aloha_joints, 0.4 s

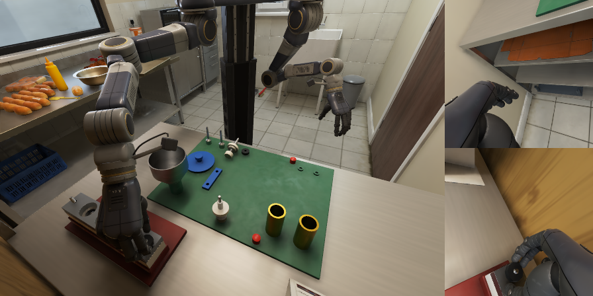R joints 55 84 -98 50 90 -43 1, 649 -464 922, 0 0 -100, 100 -9 0, 31, tips 15 24 124, 24 70 125, 6 70 125, -10 40 65, -21 39 59. L joints 17 -23 10 130 18 -78 -25, 302 269 833, -9 0 -100, -100 0 9, 96, tips 15 12 123, 21 -106 124, 4 -106 125, -13 -107 122, -28 -104 102. Torso joints 590. Base. Camera 898 -341 1321, -76 17 -63, 26 96 -6
[0.301, -0.403, 0.176, 2.267, 0.307, -1.361, -0.434, 1.00, 0.015, 0.012, 0.123, 0.021, -0.106, 0.124, 0.004, -0.106, 0.125, -0.013, -0.107, 0.122, -0.028, -0.104, 0.102, 0.953, 1.467, -1.707, 0.869, 1.568, -0.754, 0.021, 0.33, 0.015, 0.024, 0.124, 0.024, 0.070, 0.125, 0.006, 0.070, 0.125, -0.010, 0.040, 0.065, -0.021, 0.039, 0.059, 0.590, 0.000, 0.000, 0.000]

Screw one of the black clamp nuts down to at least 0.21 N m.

[0.301, -0.404, 0.177, 2.267, 0.308, -1.361, -0.435, 1.00, 0.015, 0.012, 0.123, 0.021, -0.106, 0.124, 0.004, -0.106, 0.125, -0.013, -0.107, 0.122, -0.028, -0.104, 0.102, 0.843, 1.387, -1.421, 0.507, 1.853, -1.040, -0.922, 0.26, 0.015, 0.029, 0.124, 0.024, 0.069, 0.125, 0.006, 0.065, 0.125, -0.010, 0.040, 0.066, -0.021, 0.039, 0.059, 0.590, 0.000, 0.000, 0.000]
